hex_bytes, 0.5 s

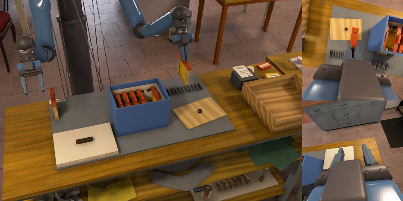R -477 870 1075, 28 54 -79, -94 0 -34, 58. L 192 917 1412, 16 86 -48, -95 1 -30, 11. Base. Camera 1200, 1 65 76, 100 -2 0

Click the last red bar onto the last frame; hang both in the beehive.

80080080080080080062CBC7C786DB800800800FED800800800
